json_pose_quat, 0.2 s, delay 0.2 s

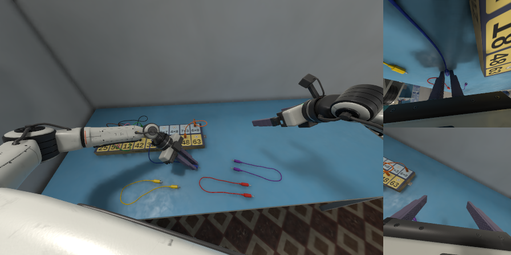R 594 -201 227, 61 24 -76, 54 -82 18, 128. L 412 75 19, -5 -71 -70, 100 -6 0, 17. Base. Head 14 48. Camera 146 19 588, 65 16 -74, 24 -97 0
{"right": {"position": [0.594, -0.201, 0.227], "rotation": [0.016, -0.889, -0.298, -0.347], "gripper": 0.128}, "left": {"position": [0.412, 0.075, 0.019], "rotation": [0.262, 0.672, 0.633, -0.282], "gripper": 0.017}, "base": [0.000, 0.000, 0.000], "head": [0.246, 0.839]}

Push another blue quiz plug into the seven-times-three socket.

{"left": {"position": [0.414, 0.077, 0.032], "rotation": [0.266, 0.675, 0.631, -0.275], "gripper": 0.000}}
